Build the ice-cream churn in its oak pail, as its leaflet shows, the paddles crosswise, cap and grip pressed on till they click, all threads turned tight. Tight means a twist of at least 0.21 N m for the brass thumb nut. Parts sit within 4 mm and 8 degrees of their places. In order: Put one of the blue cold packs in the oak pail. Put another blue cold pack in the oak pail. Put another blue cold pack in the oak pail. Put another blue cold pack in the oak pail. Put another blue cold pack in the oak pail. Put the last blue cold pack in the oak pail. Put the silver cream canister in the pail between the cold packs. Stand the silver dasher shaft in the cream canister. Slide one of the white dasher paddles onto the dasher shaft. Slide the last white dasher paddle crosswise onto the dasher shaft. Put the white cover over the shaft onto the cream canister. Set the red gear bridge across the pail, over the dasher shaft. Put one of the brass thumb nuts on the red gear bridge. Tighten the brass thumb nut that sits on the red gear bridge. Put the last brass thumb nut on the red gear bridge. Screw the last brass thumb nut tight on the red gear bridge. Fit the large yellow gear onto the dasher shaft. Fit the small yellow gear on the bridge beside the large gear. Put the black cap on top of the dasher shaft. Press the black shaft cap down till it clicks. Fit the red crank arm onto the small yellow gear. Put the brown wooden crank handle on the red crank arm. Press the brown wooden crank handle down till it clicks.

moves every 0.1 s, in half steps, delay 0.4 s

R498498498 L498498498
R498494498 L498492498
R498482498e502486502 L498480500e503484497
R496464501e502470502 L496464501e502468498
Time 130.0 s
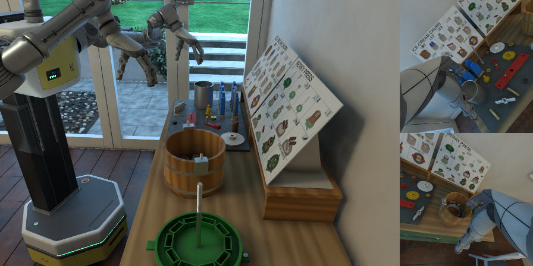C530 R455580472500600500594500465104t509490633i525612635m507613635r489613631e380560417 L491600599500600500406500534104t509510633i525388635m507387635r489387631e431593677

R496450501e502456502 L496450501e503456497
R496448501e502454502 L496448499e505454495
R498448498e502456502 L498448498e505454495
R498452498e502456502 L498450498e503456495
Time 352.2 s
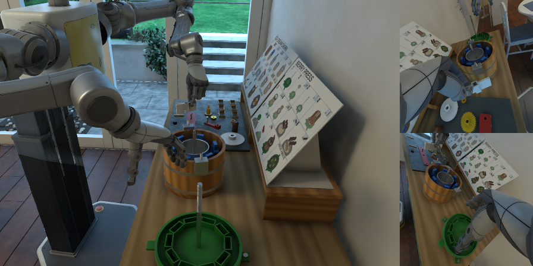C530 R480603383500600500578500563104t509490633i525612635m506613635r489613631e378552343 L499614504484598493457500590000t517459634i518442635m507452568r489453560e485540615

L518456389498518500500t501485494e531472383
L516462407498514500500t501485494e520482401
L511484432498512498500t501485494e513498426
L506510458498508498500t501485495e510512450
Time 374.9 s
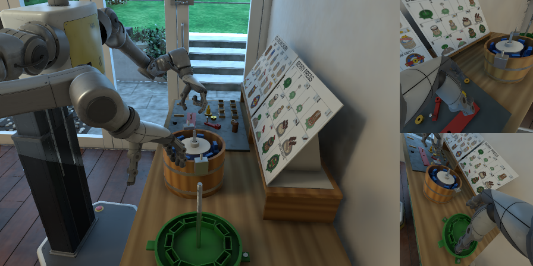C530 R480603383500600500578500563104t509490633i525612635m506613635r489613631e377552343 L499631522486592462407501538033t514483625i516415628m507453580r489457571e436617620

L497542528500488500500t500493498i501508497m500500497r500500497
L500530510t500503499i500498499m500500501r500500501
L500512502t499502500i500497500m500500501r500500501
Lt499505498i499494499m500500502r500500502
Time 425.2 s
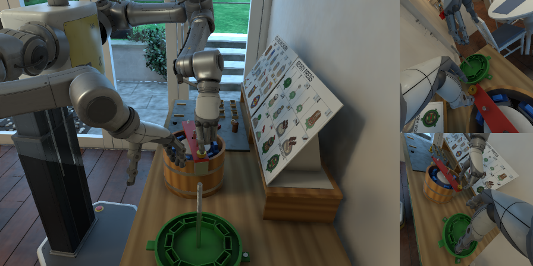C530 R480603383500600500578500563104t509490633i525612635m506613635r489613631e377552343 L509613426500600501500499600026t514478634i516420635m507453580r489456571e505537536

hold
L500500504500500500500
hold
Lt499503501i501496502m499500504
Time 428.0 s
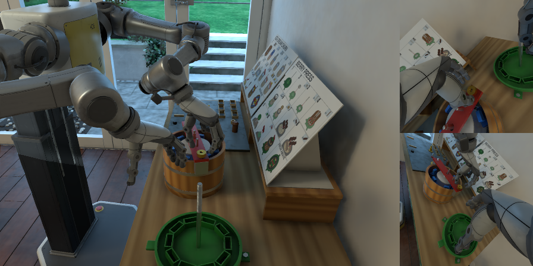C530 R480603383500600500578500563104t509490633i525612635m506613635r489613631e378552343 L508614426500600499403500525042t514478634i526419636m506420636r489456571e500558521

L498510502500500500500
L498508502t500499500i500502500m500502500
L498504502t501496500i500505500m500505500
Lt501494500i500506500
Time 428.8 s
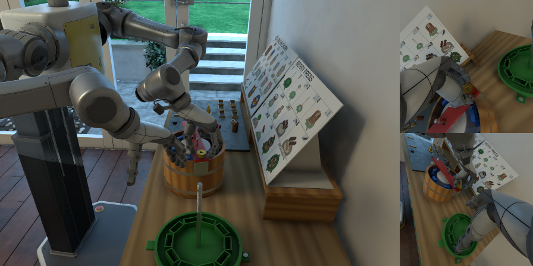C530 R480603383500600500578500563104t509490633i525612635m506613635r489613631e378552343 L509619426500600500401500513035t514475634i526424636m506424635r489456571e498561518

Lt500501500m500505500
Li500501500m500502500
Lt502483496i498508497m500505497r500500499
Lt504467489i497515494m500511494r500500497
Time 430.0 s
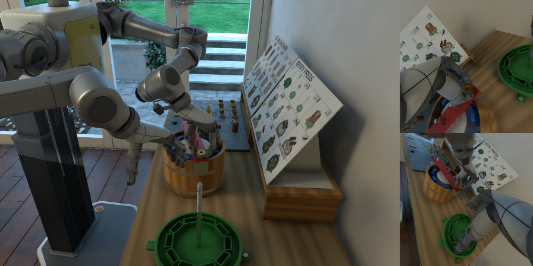C530 R480603383500600500578500563104t509490633i525612635m506613635r489613631e378552343 L508619426500600500401500513018t515468634i526434636m506434635r489456566e498561518

L498498502500528500500t505460481
L500498502500536500500t505460481r500499498e511488524
L498498502500538500500t505461482r500499499
L498498500498530500500t505460481
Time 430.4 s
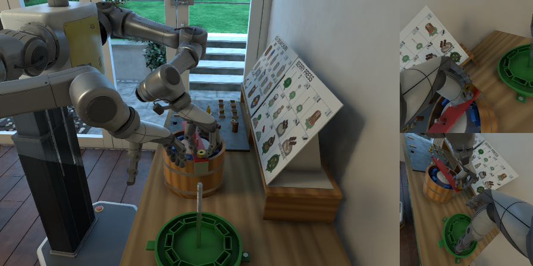C530 R480603383500600500578500563104t509490633i525612635m506613635r489613631e378552343 L508619426500600500401500515018t516468634i526434636m508434635r489455563e498561518

L498498500498522500500t505460481m498515492
L498498500500516500500t505460481
L498498500500514500500t504460481i496523490
L498498502500500500500t504461482m501514493
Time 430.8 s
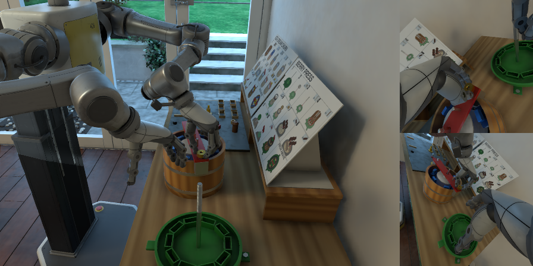C530 R480603383500600500578500563104t509490633i525612635m506613635r489613631e378552343 L509619426501600500408500538017t516467634i526433636m507436634r489454560e501559524

Lt504461482
Lt504462482
Lt504461482
Lt504461482
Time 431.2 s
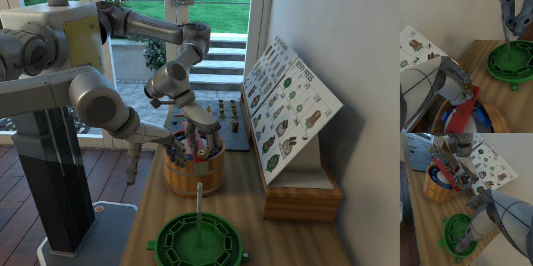C530 R480603383500600500578500563104t509490633i525612635m506613635r489613631e377552343 L508619426500600500412500547016t516467634i526434636m504436634r489454560e502559527

Lt503465486i497521492m500513494
Lt501483495i498510497m500506497
Lt500501500i499500500m501500500
Li499499500m500499500
Li499499500
Lt500500499i500499500m500499500
Lt500501500i499498500m500498500
Lt499504500i500494500m501494500r500501502
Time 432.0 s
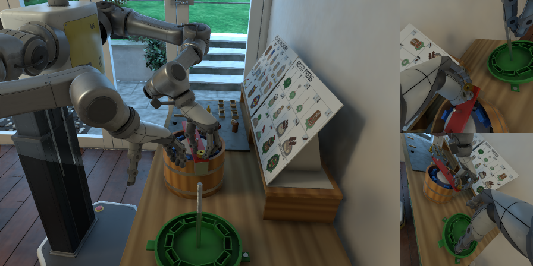C530 R480603383500600500578500563104t509490633i525612635m506613635r489613631e378552343 L508619426500600500411500545019t515469634i526432636m505435635r489454560e501559526

Lt499507500i499490499m501489500r500502505
Lt499507500i500491499m502488500r500503507
Li500495500m501493501r500502507
Li500499500r500501506
hold
Lm500501500
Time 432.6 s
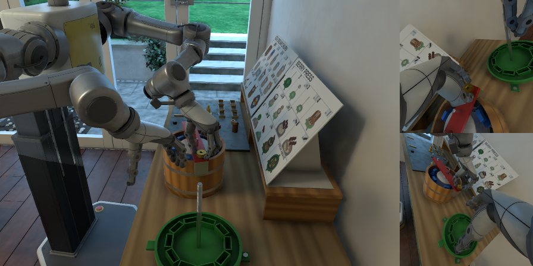C530 R480603383500600500578500563104t509490633i525612635m506613635r489613631e378552343 L508619426500600500411500545030t515473634i526426636m506428635r489455562e501559526

hold
Lt500499500
hold
hold
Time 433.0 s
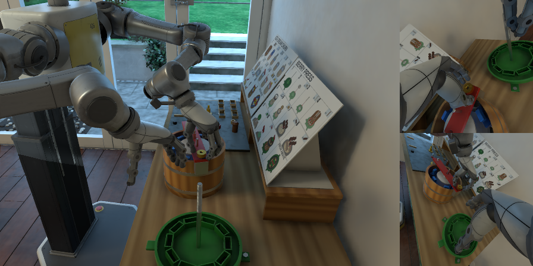C530 R480603383500600500578500563104t509490633i525612635m506613635r489613631e378552343 L508619426500600500411500545041t514478634i525422635m507421636r489457571e501559526

hold
L500498502500488500500
L500498502500474500500
L498498502500476500500
L498498502500488500500
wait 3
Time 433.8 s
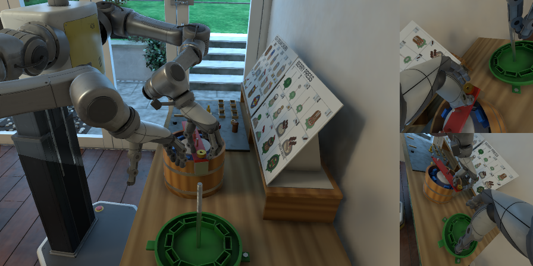C530 R480603383500600500578500563104t509490633i525612635m506613635r489613631e378552343 L509619426500600500407500537039t514477634i525422635m507421635r489457571e501560524

Lt500499500i500501500m500502500
Lt501496500i500505500m500505500
Lm500505500
Lt501496500i500505500m500505500
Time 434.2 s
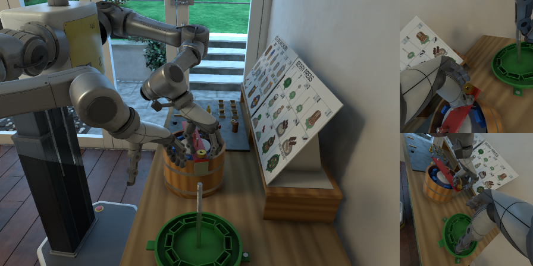C530 R480603383500600500578500563104t509490633i525612635m506613635r489613631e378552343 L509619426500600500405500532039t514477634i525422635m507421635r489457571e500560523

Lt501497500i500505500m500505500
Lt500497500i500505500m500505500
Lt501497500i500505500m500505500
Lt501497500i500505500m500505500
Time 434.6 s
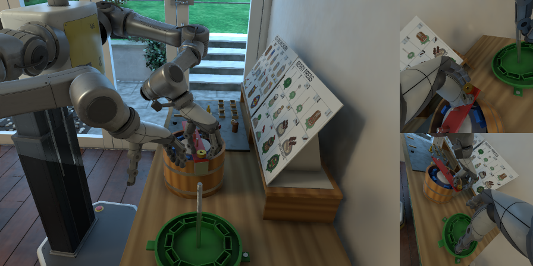C530 R480603383500600500578500563104t509490633i525612635m506613635r489613631e378552343 L509619426500600500405500532033t515474634i525425635m507425636r489457571e500560523

Lt500501500i500505500m500505500
Li500500499m500503500
Lt501485496i499507497m500507496r500500499
Lt503469490i498514495m499514493r500500497
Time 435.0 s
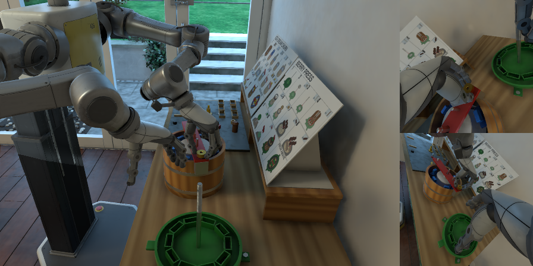C530 R480603383500600500578500563104t509490633i525612635m506613635r489613631e378552343 L509619426500600500405500532024t515471634i525431635m507431636r489457571e500560523

Lt504464486i497517494m499516491
Lt503472490i498514495m499513494r500500497
Lt503472490i497516495m500514494r500500497
Lt503468487i497518493m499516492r500500497
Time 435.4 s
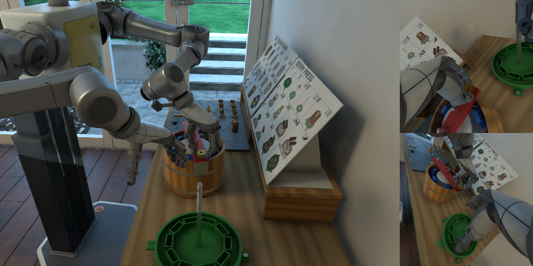C530 R480603383500600500578500563104t509490633i525612635m506613635r489613631e378552343 L509619426500600500405500532020t515470634i526433635m507435635r489457570e500560523

Lt503465486i496519493m499517492r500499497
L498498502500502500500t504464484m499517491r500499497
L498498502500514500500t504462483i497520492m500517491r500499497
L498498502500526500500t504461482i497521491r500499497
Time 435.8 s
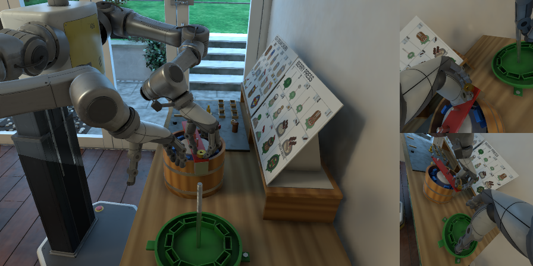C530 R480603383500600500578500563104t509490633i525612635m506613635r489613631e378552343 L509619426500600500405500532018t515468634i526434635m507435635r489457566e500560523

L498498502500532500500t504461482e509488524
L500498502498534500500t504462482r500499498
L500498502498536500500t503462483r500498499
L500496502500536500500t503462483m501517491
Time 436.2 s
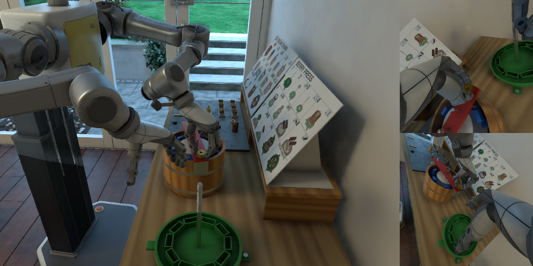C530 R480603383500600500578500563104t509490633i525612635m506613635r489613631e378552343 L509619426500600500408500538017t516468634i526434635m505436635r489456563e501560524

L500496502500536500500t503462483i497522491
L500496502500534500500t503462483
L500496502500524500500t503462483
Lt503462483
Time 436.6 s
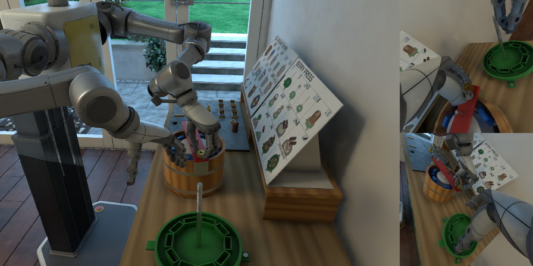C530 R480603383500600500578500563104t509490633i525612635m506613635r489613631e378552343 L508619426500600500420500559016t516467634i525433635m504436635r489454560e503559529

Lt502462483
Lt502462483
Lt501471489i499518493m501512494
Lt500490497i500506498m500504498
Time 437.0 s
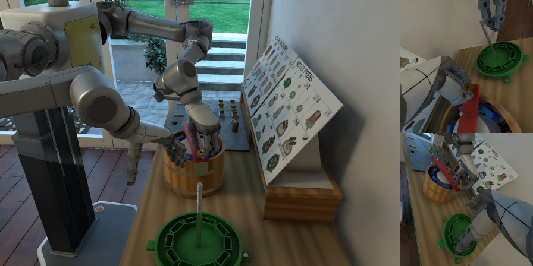C530 R480603383500600500578500563104t509490633i525612635m506613635r489613631e378552343 L509619426500600500432500573017t516467634i524432635m505437635r489453560e504557533

Lt500501500i499500500m500499500
L498498500i499499500
Li499499500m500499500
Lt500499500i500499500m500499500
Lt500501500i499497500m500497500
Lt499504500i500493500m501490500r500501503
Lt499508500i501491500m501485500r500503507
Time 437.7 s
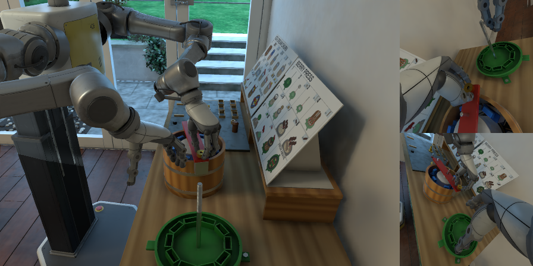C530 R480603383500600500578500563104t509490633i525612635m506613635r489613631e378552343 L509619426500600500432500574022t515471634i524431636m505435635r489453560e504557534

Lm502487500r500503507
Lt499503500i501497500m501495500r500502507
Li501500500
Lr500500503
hold
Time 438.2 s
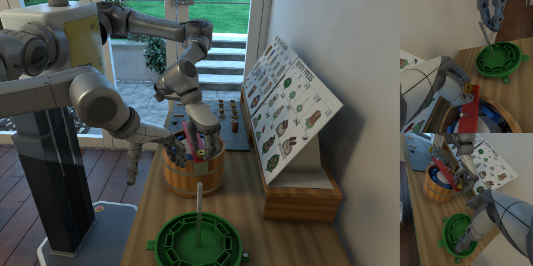C530 R480603383500600500578500563104t509490633i525612635m506613635r489613631e377552343 L509619426500600500433500574033t514474634i524424636m505426635r489454563e504557534

hold
hold
hold
L498496502
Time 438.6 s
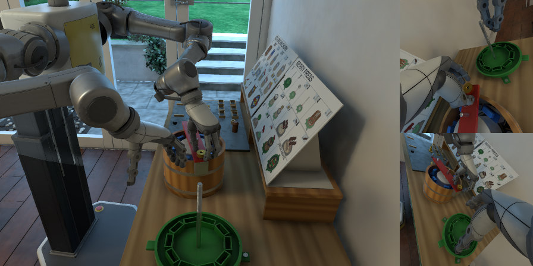C530 R480603383500600500578500563104t509490633i525612635m506613635r489613631e377552343 L509619426500600500433500574040t514478634i526422636m506421635r489456571e504557534

hold
L498490502
L498482504500498500500
L498468504e502474500
L498458502
L498458502
L498466502
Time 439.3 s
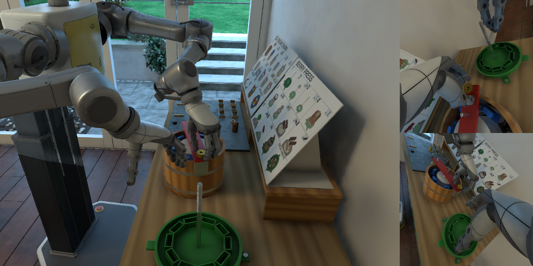C530 R480603383500600500578500563104t509490633i525612635m506613635r489613631e377552343 L509619426500600500433500574040t514478634i526422636m506421635r489456571e504557534

L498480502
hold
hold
hold
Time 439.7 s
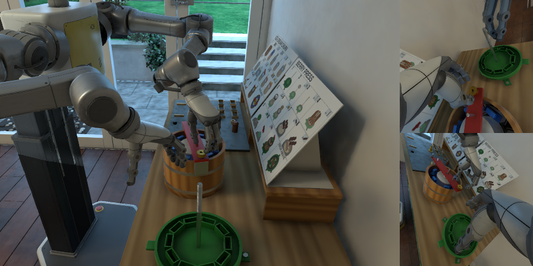C530 R480603383500600500578500563104t509490633i525612635m506613635r489613631e377552343 L509612426500600500432500573040t514478634i526422636m506421635r489456571e504552534

Lt499503501i499495501m500505498
Lt498513502i497484502m499518487
Lt496524501i494473501m499531465
Lt496527498i493475498m500525455
Lt497520497i494482496m501513461
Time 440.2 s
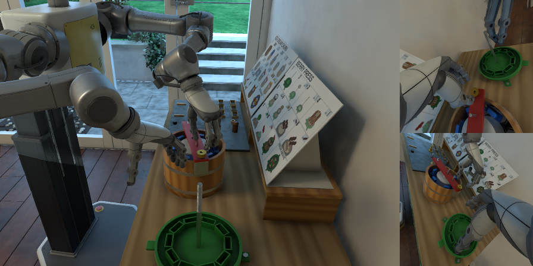C530 R480603383500600500578500563104t509490633i525612635m506613635r489613631e378552343 L509609426500600500432500573040t514478634i526422636m506421635r489456571e504550534

Li498492497
Li498494498m501501493
Lm500500497
L498494504t501497501i499500500
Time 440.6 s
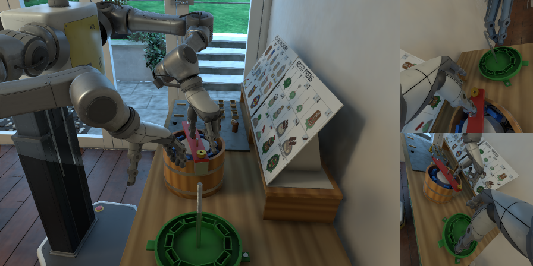C530 R480603383500600500578500563104t509490633i525612635m506613635r489613631e377552343 L509609426500600500432500573064t510503635i519395637m506452594r489456571e504550534

L500480506t501493500i500504500
L499468514t502490501i500508501
L503476534498496500500t502490500i500510500
L506496556498494500500t502490500i500510500
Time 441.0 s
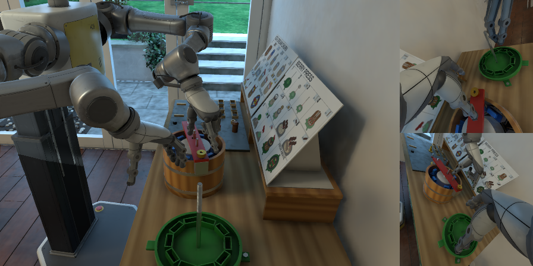C530 R480603383500600500578500563104t509490633i525612635m506613635r489613631e377552343 L509609426500600500432500573072t509510633i516390635m507453581r489456571e504550534

L514512589500492500500t502490500i500510500e511506572
L518520611500490500500t502490500i500510500e508506592
L521524627500488500500t502490500i500511500
L521524633502486500500t502490500i500510500
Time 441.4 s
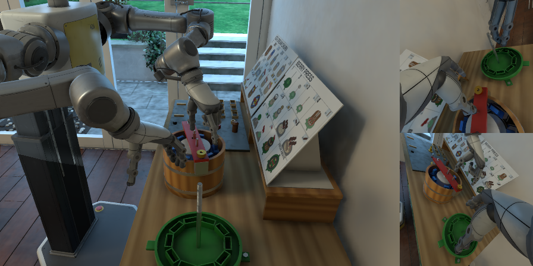C530 R480603382500600500578500563104t509490633i525612635m506613635r489613631e378552343 L509605430500600500431500572056t511498634i516400636m506453580r489456571e505548537

L521526635502486502500t502490500i500510500
L521526635502486502500i500505500e479508619
L521526635500488500500t499500500i500504499e471504617
L521528633500488500500t500488497i501517496m500500498r500500498
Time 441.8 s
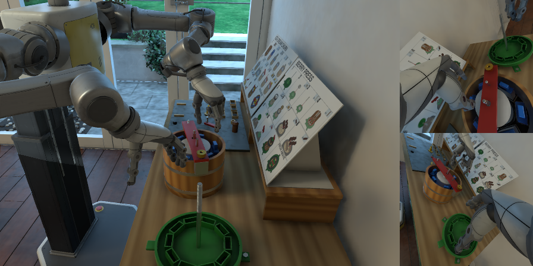C530 R480603383500600500578500563104t509490633i525612635m506613635r489613631e377552343 L514610453501600499425501567037t513486634i517413636m506453580r489456571e506550557

L521536629502486502500t500501500i500502500m500500501r500500501
L519548619502488502500t500501500m500500501
L512574591502492500500t499504501e459538570
L508598560500494500500i499497500e468556541
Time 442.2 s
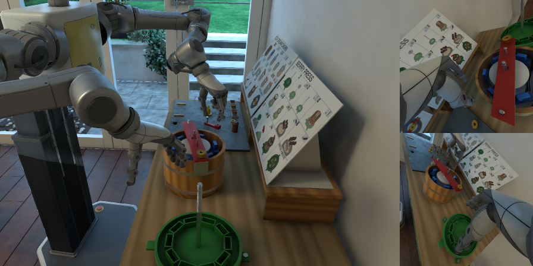C530 R480603383500600500578500563104t509490633i525612635m506613635r489613631e377552343 L518615481501600499419501559026t514479634i517421635m506453580r489456571e502553583

L505610532500496500500e479570513
L502608512e486576495
L498582502e490562490
L496556502e492542492
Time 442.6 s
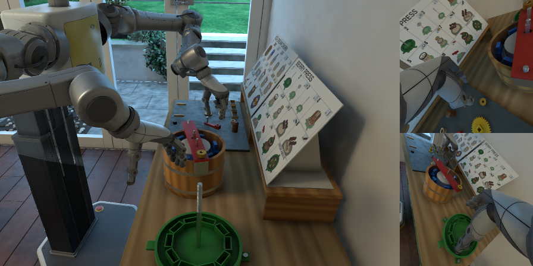C530 R480602383500600500578500563104t509490633i525612635m506613635r489613631e377552343 L522628503500600500415500553024t514478634i517422636m506453580r489456572e493558603

L496528502
L498508502
hold
hold
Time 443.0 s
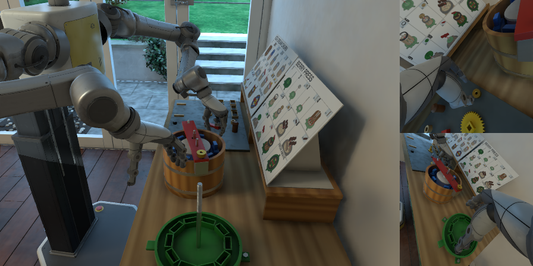C530 R481603383500600500578500563104t509490633i525612635m506613635r489613631e377552343 L522648505500600500415500552024t514478634i516422635m506453580r489456572e489572604

hold
L500516502
L498532502
L498536502
L498528502
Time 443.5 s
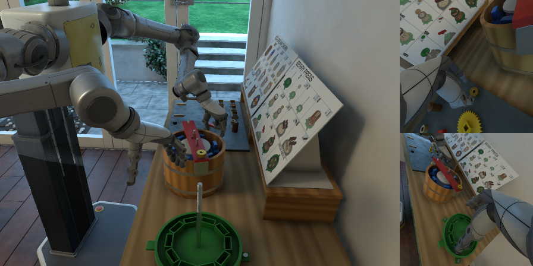C530 R480603383500600500578500563104t509490633i525612635m506613635r489613631e377552343 L522650505500600500415500552024t514478634i516422635m506453580r489456572e488575604

L498524502
L498520502
hold
L500502502
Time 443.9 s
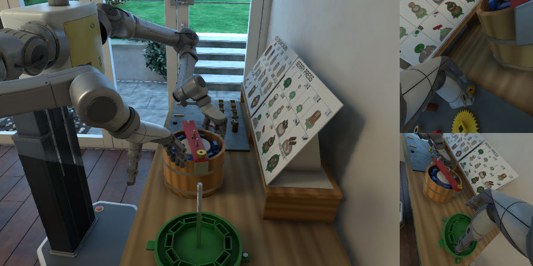C530 R480603383500600500578500563104t509490633i525612635m506613635r489613631e377552343 L522656505500600500415500552024t514478634i516422635m506453580r489456572e488579603

hold
Lt501497500i500503500
Lt501495500i500504500
Li500504500
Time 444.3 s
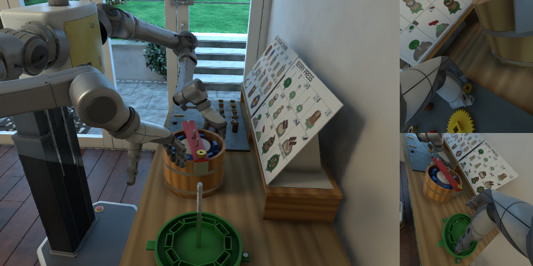C530 R480603383500600500578500563104t509490633i525612635m506613635r489613631e377552343 L522660505500600500415500552024t514478634i516422635m506453580r489456572e487582603

Lt501496500i500504500
Lt501497500i500504500
Li500504500
Lt501497500i500505500
Li500505500
Lt501497500i500505500
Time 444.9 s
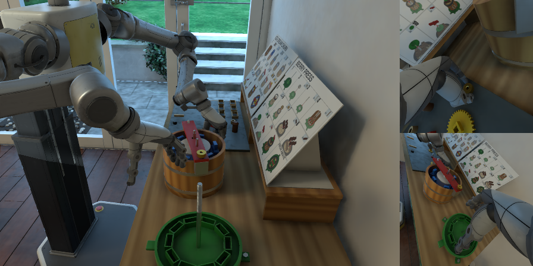C530 R480603383500600500578500563104t509490633i525612635m506613635r489613631e377552343 L522660505500600500415500552017t515473634i517425635m506453580r489456572e487582603

Li500503499r500500499
Lt501491498i501509497m500500498r500500497
Lt501485496i502515495m500500496
Lt501483495i502515495r500500497
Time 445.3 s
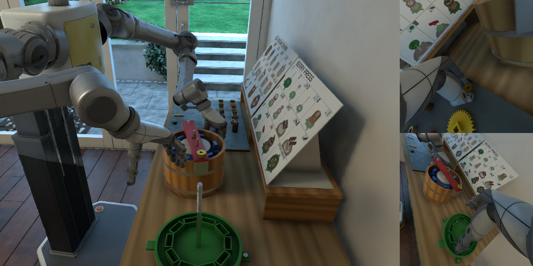C530 R480603383500600500578500563104t509490633i525612635m506613635r489613631e377552343 L522660505500600500415500552013t515470634i517430636m506453580r489456572e487582603

Lt501483495i502516495m500500497r500500497
Lt501483495m500500497r500500497
Lt501483495m500500497r500500497
Lt501483495m500500497r500499497
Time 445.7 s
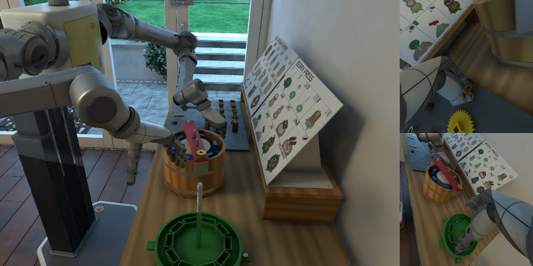C530 R480603383500600500578500563104t509490633i525612635m506613635r489613631e377552343 L522660505500600500415500552011t515469634i517432635m506453578r489456569e487582603

L498482500t501484495m500500497r500499497
L496456500t501484495m500500497r500499497e512468500
L486424489t501484495m500500497r500499497e520450499
L469400473t501484496m500500497e526444489
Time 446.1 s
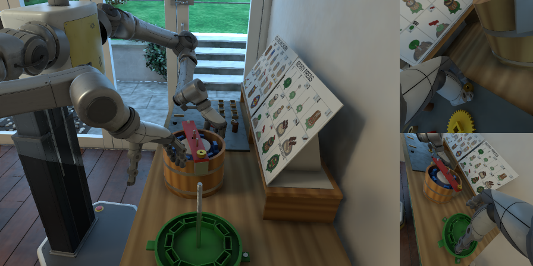C530 R480603383500600500578500563104t509490633i525612635m506613635r489613631e377552343 L522660505500600500415500552010t515469634i516432635m507453574r489456566e487582603

L458384460500502500500t501484496m500499497r500499498e529444479
L450376454t501484496r500499499e533436467
L446374452t501484495m500499499e536432457
L446372450t501484495e538426449
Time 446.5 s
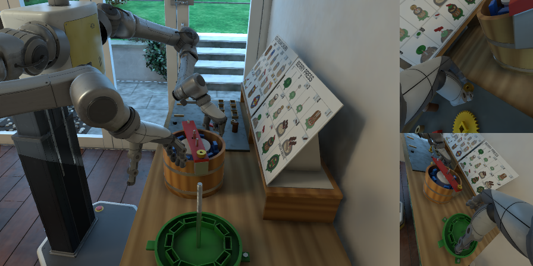C530 R480603383500600500578500563104t509490633i525612635m506613635r489613631e377552343 L521651504500600499414500552010t515469634i516432635m507453571r489455562e488576603

L448376452502502502500t501484495m500499500e536420443
L448380452t501484495e530418443
Re504498500 L452392456500502500500t501484495e526424445
L459416464500502500500t501484495
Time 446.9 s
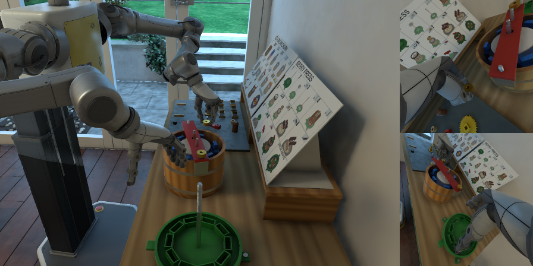C530 R480603383500600500578500563104t509490633i525612635m506613635r489613631e377552343 L512627495501600499415501552011t515469634i516432635m507452568r489454560e495564598

L467458475t501484495
L479492481500502500500t501484495
L486538489t500484495
L492572496t500484495
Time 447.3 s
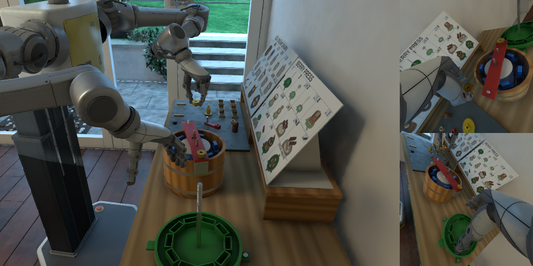C530 R480602382500600500578500563104t509490633i525612635m506613635r489613631e378551343 L502602485500600499415501553011t515468634i516432635m507451568r489454560e501548586

L496580500t500484495
L498568502t500484495e496554496
L498544502t500484495e498528500
L496520502t500484496e498516498
